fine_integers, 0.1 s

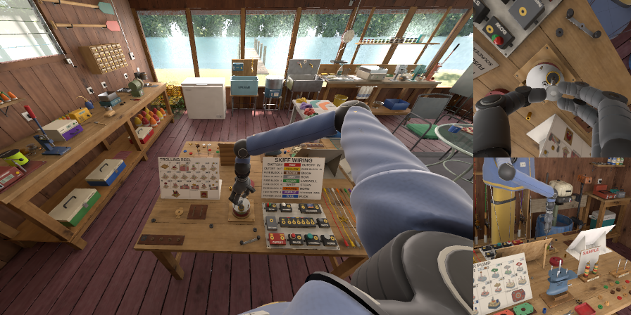R 650 -272 156, 0 0 -100, -38 92 0, 17, tips 0 -21 158, 15 18 159, -15 20 160. Base. Camera 137 -39 937, 72 -28 -63, -37 -93 0
65021,-27208,15584,-6149,30778,-5,1706,0,-2068,15805,1517,1811,15922,-1517,1966,15995,0,0,0

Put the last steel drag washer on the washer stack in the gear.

64555,-27386,14786,-6151,30772,20,1334,0,-1793,15711,1517,1682,15866,-1517,1739,15921,-3,0,2
